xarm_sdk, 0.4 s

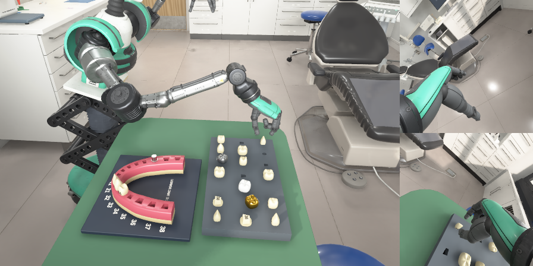R 697 -385 75, 0 -1 -100, 100 2 0, 16, tips 15 25 125, 15 69 125, 6 43 74, -10 40 66, -21 39 60. L 408 435 279, 0 0 -100, -100 0 0, 96, tips 15 12 123, 21 -106 124, 4 -106 125, -13 -107 122, -28 -104 102. Base. Camera 584 -1186 584, -10 83 -55, 99 11 -1
right.set_servo_cartesian([696.9, -385.1, 74.7, -179.7, 0.6, 91.4])
right.set_gripper_position(146)
right.move_thumb(14.9, 24.6, 124.7)
right.move_index(15.4, 68.9, 125.1)
right.move_middle(6.1, 43.2, 73.9)
right.move_ring(-9.7, 40.4, 65.7)
right.move_little(-20.9, 38.7, 59.8)
left.set_servo_cartesian([408.1, 434.8, 278.5, -179.8, -0.1, -90.0])
left.set_gripper_position(850)
left.move_thumb(15.0, 12.0, 123.1)
left.move_index(21.1, -105.7, 124.2)
left.move_middle(4.0, -106.2, 125.3)
left.move_ring(-12.5, -106.9, 121.5)
left.move_little(-28.2, -104.4, 102.2)
base.move(0.0, 0.0, 0.0)

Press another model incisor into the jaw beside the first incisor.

right.set_servo_cartesian([697.7, -386.6, 51.2, -179.7, 0.6, 91.4])
right.set_gripper_position(148)
right.move_thumb(14.9, 24.3, 124.7)
right.move_index(15.3, 68.5, 125.0)
right.move_middle(6.0, 43.6, 73.3)
right.move_ring(-9.8, 40.9, 65.2)
right.move_little(-20.6, 38.8, 59.9)
left.set_servo_cartesian([408.1, 434.6, 278.5, -179.8, -0.1, -90.0])
